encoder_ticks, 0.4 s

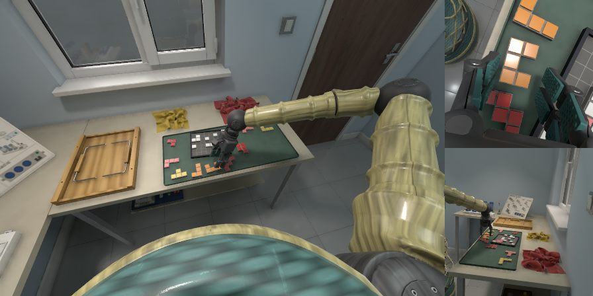R joints 98 49 65 119 -81 -52 -36, 616 -92 62, -6 38 -92, 99 15 0, 58. Torso joints 654. Camera 127 -16 701, 65 -13 -75, -20 -98 0
3160,2602,2789,3397,1125,1460,1640,58,654

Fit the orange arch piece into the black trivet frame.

3146,2583,2776,3389,1114,1474,1645,58,654
